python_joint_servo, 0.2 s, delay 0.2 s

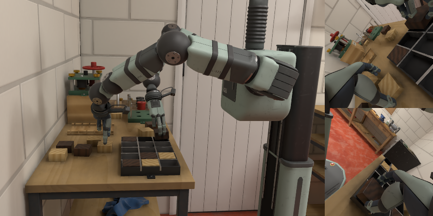R joints 125 39 40 126 18 -19 -92, 354 -84 61, -11 -1 -99, -1 100 -1, 47, tips 12 8 104, 20 67 106, 6 67 105, -8 36 47. L joints 110 2 35 68 -4 -38 -78, 554 -41 49, 1 -1 -100, 0 100 -1, 70, tips 13 2 105, 20 -81 105, 6 -80 105, -8 -33 56. Torso joints 716. Base. Camera 489 1058 404, -12 -97 -22, -99 11 3
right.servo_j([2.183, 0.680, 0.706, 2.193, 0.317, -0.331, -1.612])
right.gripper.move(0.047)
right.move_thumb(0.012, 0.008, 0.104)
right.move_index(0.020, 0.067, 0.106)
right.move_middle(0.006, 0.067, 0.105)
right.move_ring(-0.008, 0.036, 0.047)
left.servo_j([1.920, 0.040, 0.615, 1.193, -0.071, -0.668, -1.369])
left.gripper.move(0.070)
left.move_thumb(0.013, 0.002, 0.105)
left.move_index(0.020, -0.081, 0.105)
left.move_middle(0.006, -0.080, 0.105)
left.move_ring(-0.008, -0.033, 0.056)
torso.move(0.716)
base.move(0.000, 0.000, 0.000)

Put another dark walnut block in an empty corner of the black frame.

right.servo_j([2.162, 0.671, 0.710, 2.175, 0.308, -0.331, -1.593])
right.gripper.move(0.033)
right.move_thumb(0.014, 0.023, 0.103)
right.move_index(0.020, 0.060, 0.105)
right.move_middle(0.005, 0.061, 0.104)
right.move_ring(-0.008, 0.035, 0.048)
left.servo_j([1.887, 0.034, 0.607, 1.162, -0.074, -0.671, -1.370])
left.gripper.move(0.062)
left.move_thumb(0.013, -0.003, 0.105)
left.move_index(0.020, -0.076, 0.105)
left.move_middle(0.006, -0.074, 0.105)
